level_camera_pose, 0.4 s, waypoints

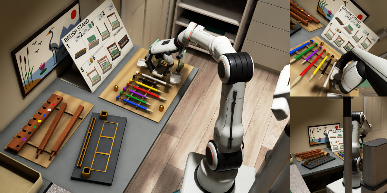R 145 1178 1294, 1 100 0, -90 1 43, 48, tips 21 32 176, 33 101 178, 9 101 178, -14 58 84, -30 58 76. Base. Camera 2159, 5 73 69, 100 -7 0
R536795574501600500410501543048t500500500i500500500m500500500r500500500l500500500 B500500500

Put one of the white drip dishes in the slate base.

R526793550502600498408503538033t502530492i499486497m499485495r499501497l500501496
